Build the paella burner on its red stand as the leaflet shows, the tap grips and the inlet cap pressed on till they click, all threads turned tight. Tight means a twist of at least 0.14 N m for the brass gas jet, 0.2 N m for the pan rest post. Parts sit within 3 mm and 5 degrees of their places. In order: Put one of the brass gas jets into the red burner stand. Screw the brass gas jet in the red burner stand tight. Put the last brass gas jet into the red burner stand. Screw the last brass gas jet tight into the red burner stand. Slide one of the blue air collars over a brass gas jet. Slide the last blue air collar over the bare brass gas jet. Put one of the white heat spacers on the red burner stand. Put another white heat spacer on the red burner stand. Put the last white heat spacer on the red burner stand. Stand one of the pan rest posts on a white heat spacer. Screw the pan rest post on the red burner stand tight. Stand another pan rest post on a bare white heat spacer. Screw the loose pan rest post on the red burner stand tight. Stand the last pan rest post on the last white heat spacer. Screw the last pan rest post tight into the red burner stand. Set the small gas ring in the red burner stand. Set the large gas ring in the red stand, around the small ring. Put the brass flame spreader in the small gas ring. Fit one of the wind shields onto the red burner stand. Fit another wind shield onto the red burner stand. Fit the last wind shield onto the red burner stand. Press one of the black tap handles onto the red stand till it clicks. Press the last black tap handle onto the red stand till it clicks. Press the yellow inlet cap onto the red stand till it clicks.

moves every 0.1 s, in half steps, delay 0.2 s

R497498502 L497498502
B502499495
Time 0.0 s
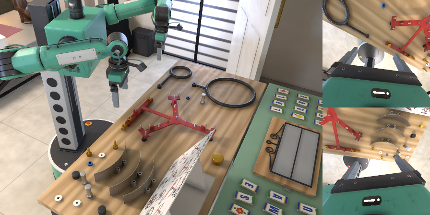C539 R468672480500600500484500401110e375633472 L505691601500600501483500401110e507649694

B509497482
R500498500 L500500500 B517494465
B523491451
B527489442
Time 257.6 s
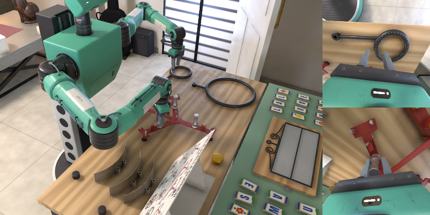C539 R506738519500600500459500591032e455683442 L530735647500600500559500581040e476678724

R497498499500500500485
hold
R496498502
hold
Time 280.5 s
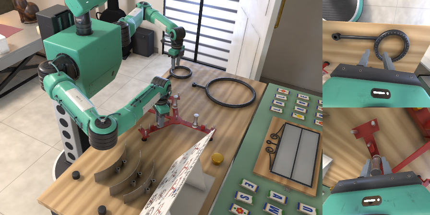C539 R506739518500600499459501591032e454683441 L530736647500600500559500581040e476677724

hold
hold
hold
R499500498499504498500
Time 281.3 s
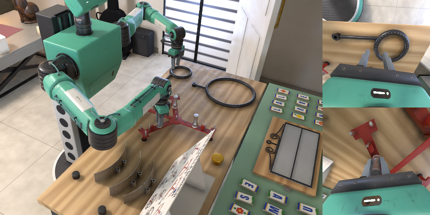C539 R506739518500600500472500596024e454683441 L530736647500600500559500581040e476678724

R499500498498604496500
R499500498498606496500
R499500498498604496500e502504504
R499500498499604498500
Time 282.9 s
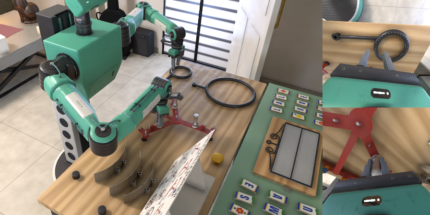C539 R506739518499600500524500403024e454692442 L530736647500600500559500581040e476677724

R497498499498604496500
R497498499498604496500
R498498501498604496500
R498498501499602498500e504510507
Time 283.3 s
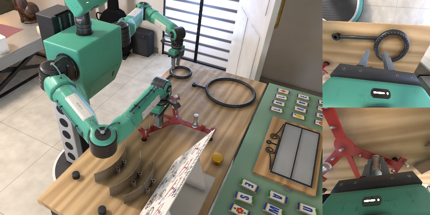C539 R506739518499600501446500416024e453695443 L530736647500600500559500581040e476677724

R498498501499580498500
R498498501499552498500
R498498501500528500500
R497498499502512499500
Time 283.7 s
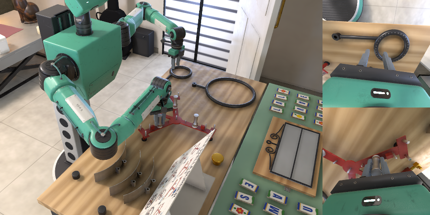C539 R506739518500600499403500476025e453698444 L530735647500600500559500581040e476677724

hold
hold
R497498499500522500500
R497498499500546500500
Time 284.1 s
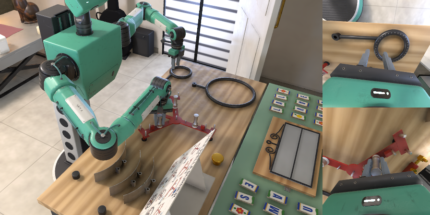C539 R506739518500600500401500484024e453699444 L530736647500600500559500581040e476677724

R497498499499556498500
R498500501499550498500
R498500501500532500500
hold
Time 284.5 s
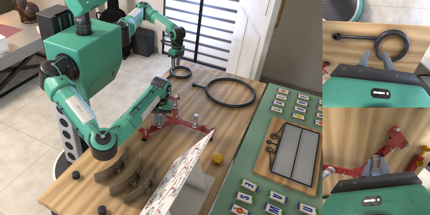C539 R506739518500600500401500511024e453701444 L530736647500600500559500581040e476677724

hold
R496500497500502500510
R496500497500502500508
hold
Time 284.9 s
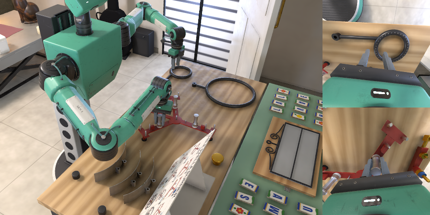C539 R506739518500600500403500525024e453701445 L530736647500600500559500581040e476677724

hold
hold
hold
R497468499501498497500 L499520498
R499438498501496497500e512442493 L500544496
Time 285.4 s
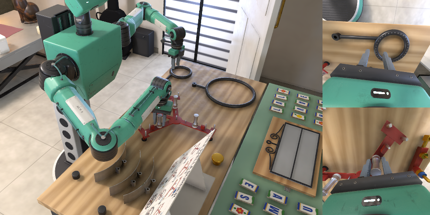C539 R506739518499600499403500526032e453702445 L530736647500600500559500581040e476677724

R499414498500496500500e516394487 L501554497
R497398499500496500500e512366489 L499554498
R497390499500494500500e502372492 L497546499
R500392496501494502500e497386499 L497536499
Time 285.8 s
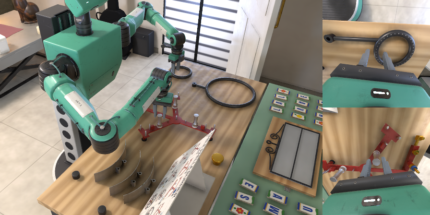C539 R506725518501600500403501523032e455689443 L530746646500600500559500581040e478677723

R521404480501494502500e495408503 L497526499
R545424462500496500540e495422507 L497518499
R567450448500496500500e501452511 L499510498
R581468440500494500500e509480513
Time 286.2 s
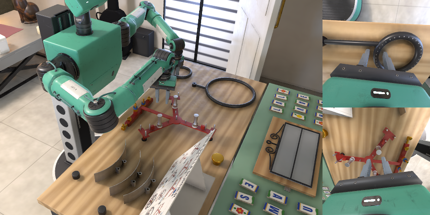C539 R509703515500600500402500518032e455663442 L530754647500600500559500581040e480676723

R585486438500494500500e517500516
R588494436499494498500e521506518
R586500436499494498500e527504524
R586500436499494498500
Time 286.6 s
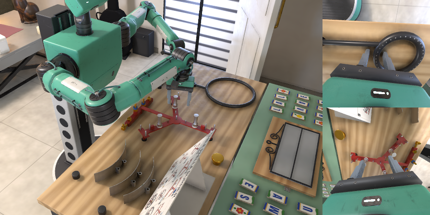C539 R528697502500600500401500514072e456657444 L530754646500600500559500581040e481676722

R587498437499496498500
R587500437499496498500
R588504436499494498500
R585510438499494498500
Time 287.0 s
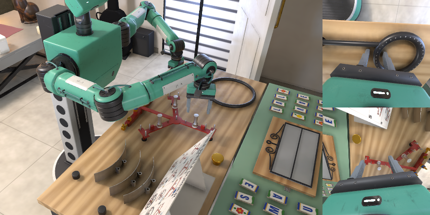C539 R548696488500600501401500511072e462657451 L530754646500600500559500581040e480676722

R576524443497494499500e553504573
R563536452497494499500
R537540471
R510542490
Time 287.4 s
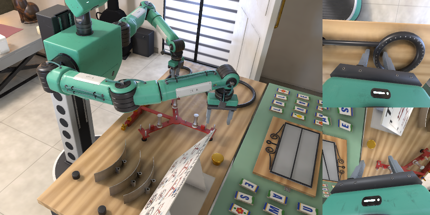C539 R568701474500600501400500505072e475659468 L530754646500600500559500581040e480676722

R498526496
R497508499
hold
hold
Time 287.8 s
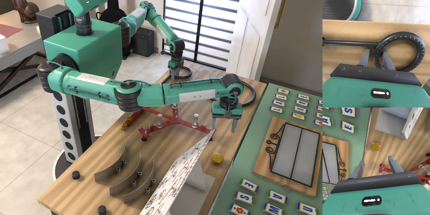C539 R569707472500600500400500505072e477662469 L530754646500600500559500581040e480676723

hold
hold
L496496497
hold
L496498497
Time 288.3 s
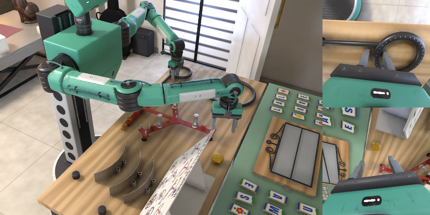C539 R570707472500600500400500505072e477662469 L530754646500600500559500581040e480676723

hold
hold
hold
L497498499500500500460
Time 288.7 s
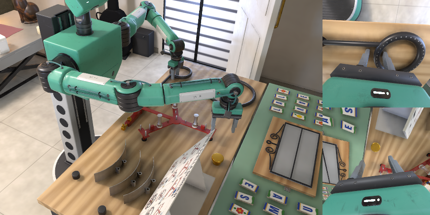C539 R570707472500600500400500505072e477662469 L530754646500600500559500581040e481676722

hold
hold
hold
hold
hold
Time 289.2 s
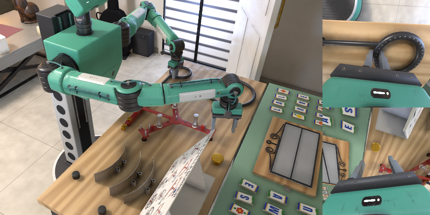C539 R570707472500600500400500505072e477662469 L530754646500600500559500581020e481676722

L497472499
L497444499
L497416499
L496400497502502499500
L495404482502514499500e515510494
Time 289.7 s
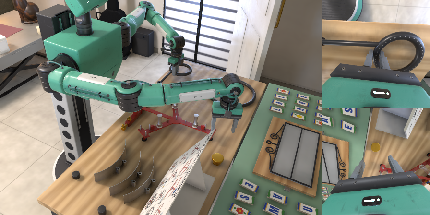C539 R570707472500600500400500505072e477662469 L530744646500600499559500581022e478676723

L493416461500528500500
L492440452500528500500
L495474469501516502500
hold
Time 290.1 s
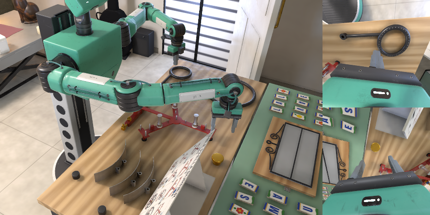C539 R569707472500600500400500505072e477662469 L529727641501600500569500572000e481677722

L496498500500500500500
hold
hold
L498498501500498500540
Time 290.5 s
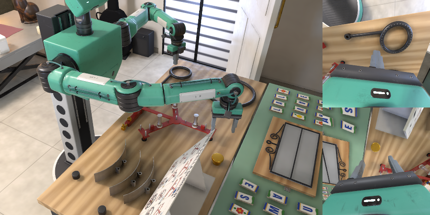C539 R570707472500600500400500505072e477662469 L529725638500600500572500569000e485677721

L500502516500492500500
L500510534500486500500
L498526535500480500500
L498538526500478500500
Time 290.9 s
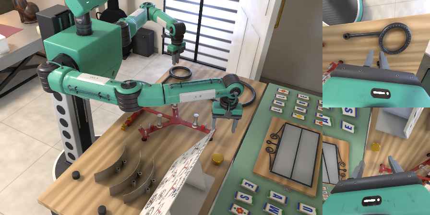C539 R570707472500600500400500505072e477662469 L529726641500600500569500572030e483677722

L500538513502486499500
L499530503
L497516499
hold
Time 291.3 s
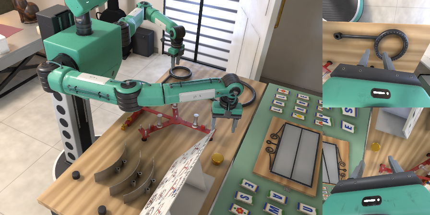C539 R569707472500600500400500505072e477662469 L529734646500600500560500580040e477677723

hold
hold
hold
L499520498
L499544498497498499500
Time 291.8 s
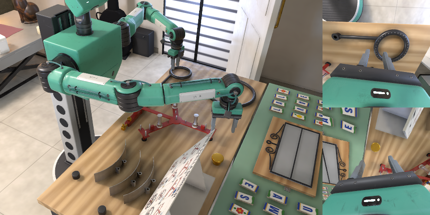C539 R570707472500600500400500505072e477662469 L529736646500600500560500580040e477676723

L499554498
L499554498e514500492
L499548498e517502493
L497536499e514500492
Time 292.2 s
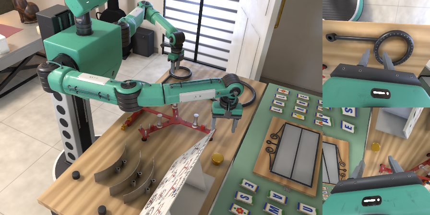C539 R570707472500600500400500505072e477662469 L530744645500600499559501580040e478675723

L497526499e512498493
L497518499e511500494
L497508499e507500496
L497500499e505500497
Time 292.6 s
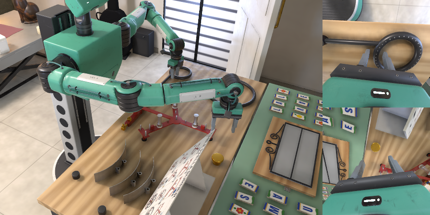C539 R570707472500600500400500505072e477662469 L530753645500600499559501580040e480675723

Le505502497
hold
L497498499500500500460
hold
